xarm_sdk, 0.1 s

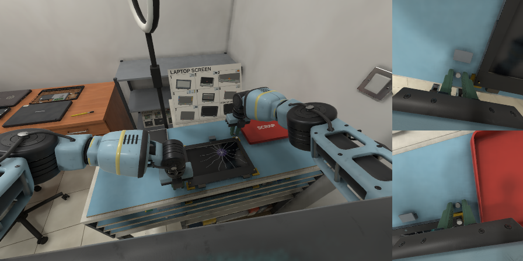R 618 -291 24, 1 0 -100, 8 -100 0, 21. L 368 22 21, 1 1 -100, 8 -100 -1, 20. Base. Head -8 45. Camera 102 -11 589, 70 -10 -71, -14 -99 0
right.set_servo_cartesian([618.2, -291.3, 23.8, 179.9, -0.6, 4.8])
right.set_gripper_position(162)
left.set_servo_cartesian([367.9, 22.0, 21.2, -179.5, -0.4, 4.6])
left.set_gripper_position(158)
base.move(0.0, 0.0, 0.0)
head.move(-8.0, 44.9)

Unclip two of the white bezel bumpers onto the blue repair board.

right.set_servo_cartesian([617.8, -291.3, 37.4, 179.9, -0.6, 4.8])
left.set_servo_cartesian([368.2, 20.5, 34.6, -179.5, -0.4, 4.7])
left.set_gripper_position(162)
base.move(-0.1, 0.0, 0.0)
head.move(-8.2, 45.0)
